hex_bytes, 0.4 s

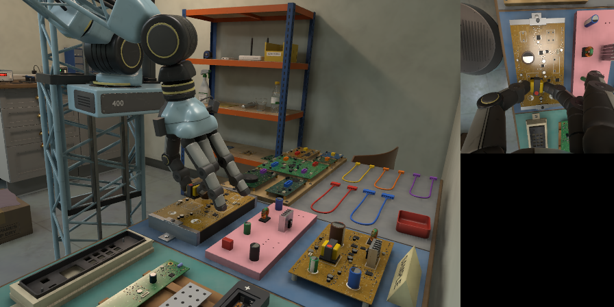R -62 236 634, 16 98 10, 76 -6 -64, 20, tips 0 -24 175, 30 103 174, 0 20 177, -30 96 176. Camera 315, 1 26 97, 100 -5 0

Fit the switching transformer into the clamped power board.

7EA7B38748408056D4F69800800800800800800800800800800800800
